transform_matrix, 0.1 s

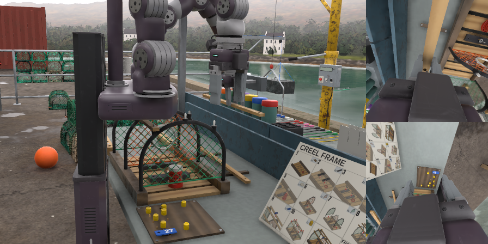R 231 -408 453, 0 1 -100, -87 -50 0, 74. L 449 284 329, 7 2 -100, -97 -22 -7, 23. Base. Camera -26 -1318 591, 15 97 -21, 99 -15 2
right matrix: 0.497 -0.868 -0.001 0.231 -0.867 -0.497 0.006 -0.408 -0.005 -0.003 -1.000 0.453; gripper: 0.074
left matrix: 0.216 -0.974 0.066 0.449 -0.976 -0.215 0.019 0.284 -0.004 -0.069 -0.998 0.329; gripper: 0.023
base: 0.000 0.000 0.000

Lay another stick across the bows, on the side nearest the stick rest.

right matrix: 0.498 -0.867 0.001 0.232 -0.867 -0.498 0.005 -0.408 -0.004 -0.003 -1.000 0.453
left matrix: 0.215 -0.975 0.054 0.387 -0.976 -0.215 0.017 0.273 -0.005 -0.056 -0.998 0.330; gripper: 0.014
